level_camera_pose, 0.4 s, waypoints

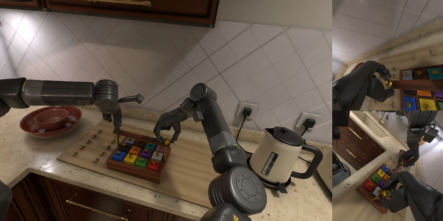R 36 420 520, -1 100 0, -99 -1 11, 27, tips 14 26 124, 23 68 125, 6 67 125, -10 40 65, -21 39 59. L -169 419 579, 1 100 0, 21 0 -98, 27, tips 15 -26 124, 24 -68 125, 6 -68 125, -10 -41 65, -22 -40 58. Base. Camera 588, 4 49 87, 100 -8 0
R509605380499600500401499511027t500500500i500500500m500500500r500500500l500500500 L458605395501600500521500402027t500500500i500500500m500500500r500500500l500500500 B500500500

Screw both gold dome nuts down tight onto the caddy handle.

R509605380500600500401500511022t501504500i500496500m500496500 L458605395500600500520500402022t500496500i500503500m500505500r500501501l501501502
